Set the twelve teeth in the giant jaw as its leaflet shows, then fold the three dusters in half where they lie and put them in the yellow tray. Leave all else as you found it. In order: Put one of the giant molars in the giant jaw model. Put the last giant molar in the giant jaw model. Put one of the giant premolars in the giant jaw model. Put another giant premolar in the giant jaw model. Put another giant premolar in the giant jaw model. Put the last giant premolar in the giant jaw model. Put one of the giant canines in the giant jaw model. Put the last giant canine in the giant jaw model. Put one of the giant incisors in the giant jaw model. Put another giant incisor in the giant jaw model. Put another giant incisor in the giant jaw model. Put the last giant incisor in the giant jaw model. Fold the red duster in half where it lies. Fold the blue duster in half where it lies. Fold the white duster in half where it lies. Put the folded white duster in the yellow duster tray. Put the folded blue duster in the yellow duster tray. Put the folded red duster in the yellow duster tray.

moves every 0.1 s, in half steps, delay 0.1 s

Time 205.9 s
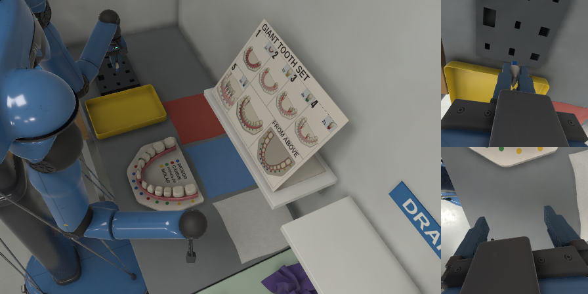C554 R499782367488593534594500533094e427740353 L419784549500600501588500547015e399738474

L552500420
L550498418
L544498414499498498500
L539500414
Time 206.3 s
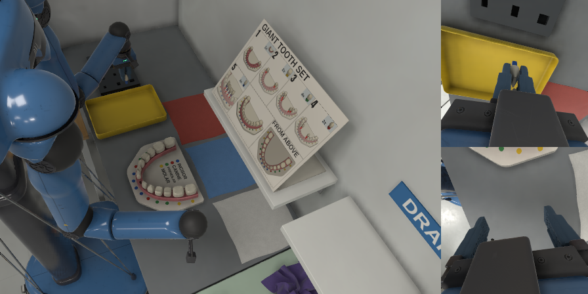C554 R499782367488593534594500533094e427740353 L431784531500600500587500548015e398740461

L539500412500498500500
L535500409500496500500
L531500409
L527500408497498499500
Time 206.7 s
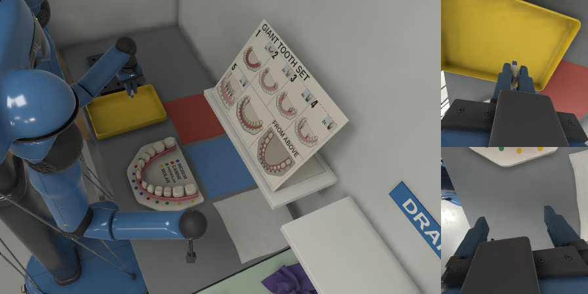C554 R499782367488593534594500533094e427740353 L439784511500600501586500551015e392741450

L525502409497498499500
L522502408497496499500
L519500407
L519500405499498498500
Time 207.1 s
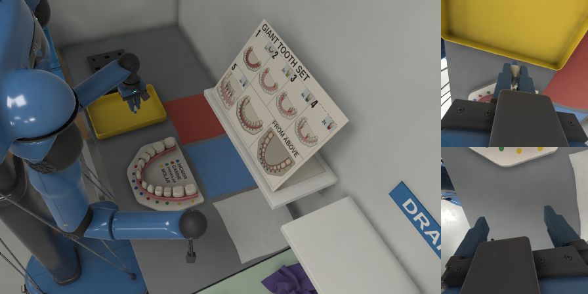C554 R499782367488593534594500533094e427740353 L444784490500600500585500552015e383739443

L519500405
L519500405497498499500
L517500405
L518502407498498501500
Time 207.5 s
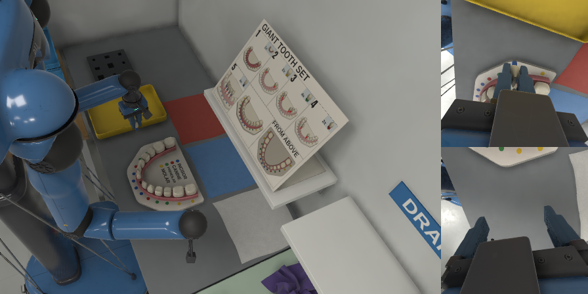C554 R499782367488593534594500533094e427740353 L448784469500600501584500554015e374738445

L519502405498496501500
L519500405
L519500405497498499500
L521500404
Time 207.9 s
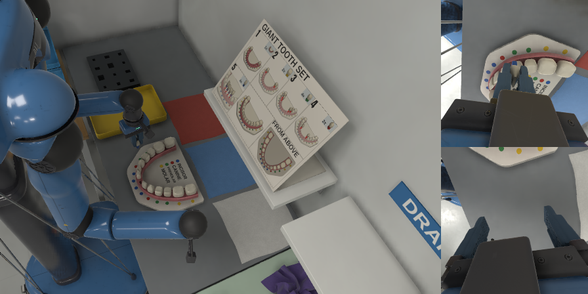C554 R499782367488593534594500533094e427740353 L452784448500600501583500555015e373738453

L519500405498498501500
L518500407498496501500
L516502421
L514506437
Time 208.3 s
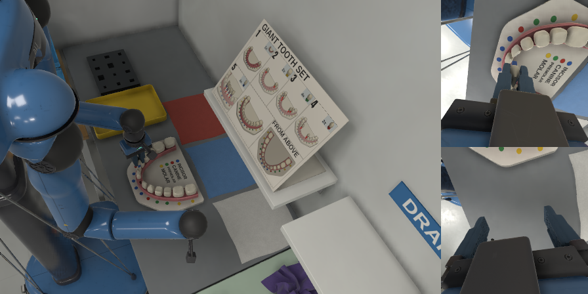C554 R499782367488593534594500533094e427740353 L456784427500600501582500557015e382740456

L509514462
L502520484
L500518496
L500512500
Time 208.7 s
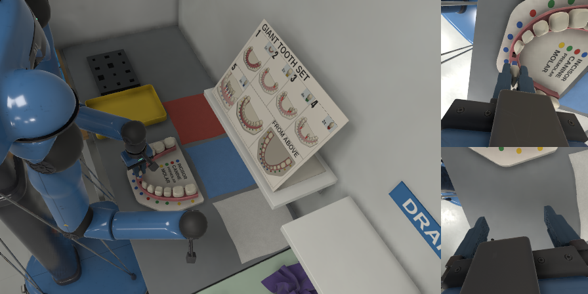C554 R499782367488593534594500533094e427740353 L457787420500600500582500557015e387740455

hold
hold
L502500499
hold
L500500500
